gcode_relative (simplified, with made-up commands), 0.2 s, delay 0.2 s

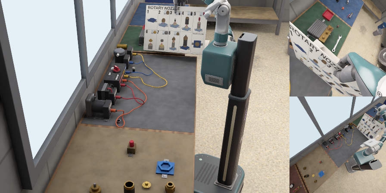R 512 -431 327, -13 45 -89, 23 -86 -46, 0, tips 17 42 124, 21 54 125, 4 53 124, -12 50 121, -27 49 108. Base. Camera -463 1843 1128, 40 -75 -52, -88 -47 0

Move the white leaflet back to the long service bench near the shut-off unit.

G4 P0
